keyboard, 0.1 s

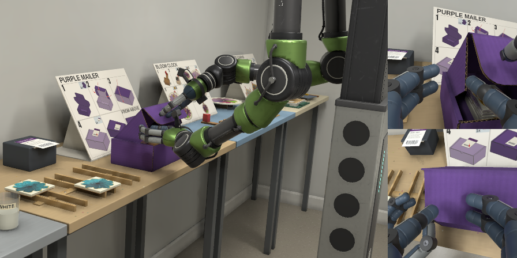R -68 306 1633, -74 66 9, 22 11 97, 33, tips 0 -26 145, 12 25 147, -12 24 146. L -115 353 1568, -78 -1 62, 62 -5 78, 33, tips 0 25 145, 12 -24 147, -12 -25 147. Base. Camera 491, 1 21 98, 100 -6 0

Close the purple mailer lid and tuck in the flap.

R> f2 w1 i1 j1 z2 L> a6 r1 s4 k2 e1 l3 x1
